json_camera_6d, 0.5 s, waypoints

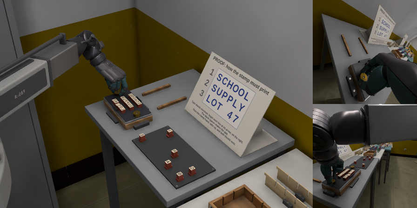R -150 -51 1706, 3 82 57, 92 21 -34, 18, tips 15 31 121, 24 62 123, 6 65 122, -8 29 64, -17 31 57. Base. Camera 963, -4 -83 -56
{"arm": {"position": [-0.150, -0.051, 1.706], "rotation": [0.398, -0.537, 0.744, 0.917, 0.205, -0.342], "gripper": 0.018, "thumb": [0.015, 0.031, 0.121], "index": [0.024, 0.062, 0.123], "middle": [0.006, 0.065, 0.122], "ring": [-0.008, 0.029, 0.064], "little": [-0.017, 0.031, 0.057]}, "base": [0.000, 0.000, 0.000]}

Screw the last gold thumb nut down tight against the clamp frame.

{"arm": {"position": [-0.148, -0.050, 1.705], "rotation": [0.944, -0.213, 0.252, 0.328, 0.519, -0.789], "gripper": 0.005, "thumb": [0.016, 0.031, 0.122], "index": [0.023, 0.064, 0.123], "middle": [0.005, 0.065, 0.122], "ring": [-0.008, 0.028, 0.064], "little": [-0.016, 0.031, 0.057]}, "base": [0.000, 0.000, 0.000]}
